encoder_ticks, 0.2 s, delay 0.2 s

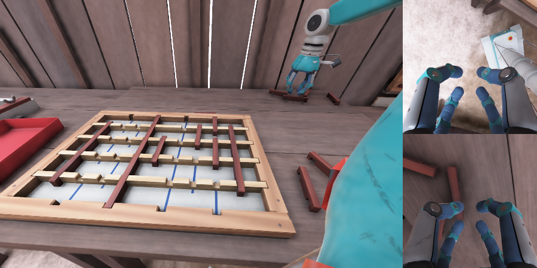R joints 8 90 -32 67 100 -66 -92, 303 -724 54, 1 -1 -100, 35 94 0, 29, tips 0 -21 123, 21 0 123, 0 21 123, -21 0 123. L joints 81 79 -73 120 -80 85 -7, 389 303 227, -1 0 -100, 41 -91 0, 31, tips 0 22 123, 22 0 123, 0 -22 123, -22 0 123. Torso joints 489. Base. Head -43 38. Camera 139 -59 275, 58 -54 -61, -68 -73 0
2143,3073,1679,2812,3189,1293,1003,29,0,-21,123,21,0,123,0,21,123,-21,0,123,2967,2946,1222,3416,1136,3020,1963,31,0,22,123,22,0,123,0,-22,123,-22,0,123,489,0,0,2048,1558,2477

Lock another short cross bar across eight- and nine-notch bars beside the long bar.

2171,3038,1680,2711,3182,1266,866,29,0,-21,123,22,0,123,0,21,123,-22,0,123,2967,2946,1222,3416,1136,3020,1963,31,0,23,123,23,0,123,0,-22,123,-22,0,123,489,0,0,2048,1558,2477
